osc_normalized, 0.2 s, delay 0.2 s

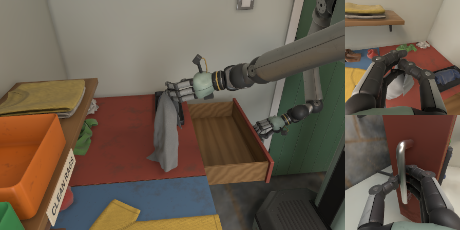R 307 -208 709, 85 -1 -52, 52 0 85, 0, tips 0 -6 143, 23 3 144, 0 5 145, -23 4 144. L 751 46 1125, 89 -33 -30, -35 -94 0, 0, tips 0 3 142, 23 1 143, 0 -14 148, -23 1 143. Base. Camera 797 797 1511, -5 -84 -54, -100 8 -3

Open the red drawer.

[-0.032, 0.000, 0.000, 0.000, 0.000, 0.000, 1.00, 0.000, 0.000, 0.000, 0.000, 0.000, 0.000, 0.000, 0.000, 0.000, 0.000, 0.000, 0.000, 0.000, 0.000, 0.000, 0.000, 0.000, 0.000, 1.00, 0.000, 0.000, 0.000, 0.000, 0.000, 0.000, 0.000, 0.000, 0.000, 0.000, 0.000, 0.000, 0.000, 0.000, 0.000]
